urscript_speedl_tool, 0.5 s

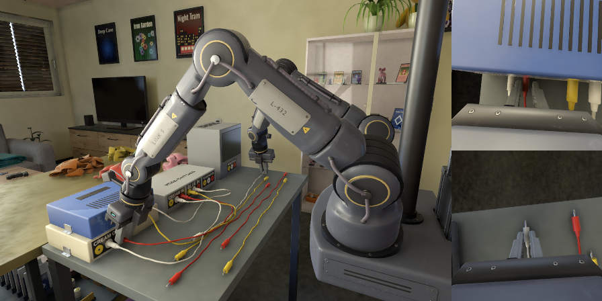R 177 404 1220, 20 91 36, 87 0 -49, 11. L -278 385 637, -36 91 19, 48 0 88, 21. Base. Camera 1180, 0 24 97, 100 2 0

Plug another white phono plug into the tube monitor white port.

speedl(in_tool([0.041, -0.002, -0.022, 0.00, 0.00, -0.01]), a=5) # right
rq_move(255) # right
speedl(in_tool([0.015, 0.009, -0.070, 0.06, 0.00, -0.15]), a=5) # left
rq_move(207) # left
set_base([0.000, 0.000, 0.000])
